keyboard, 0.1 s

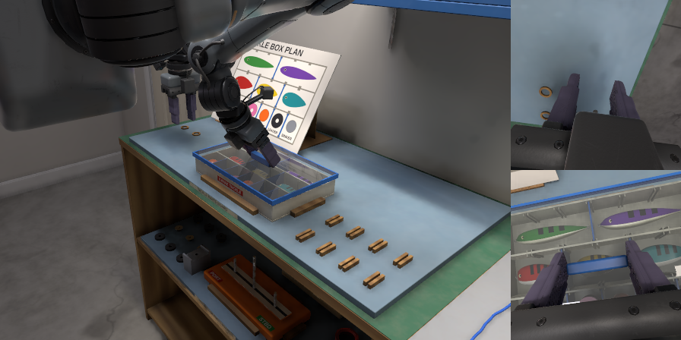R 21 419 918, 44 82 36, 63 0 -78, 70. L -195 393 1106, 0 100 0, -78 0 -63, 40. Base. Camera 510, 0 45 89, 100 -1 0

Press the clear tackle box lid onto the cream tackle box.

R> x10
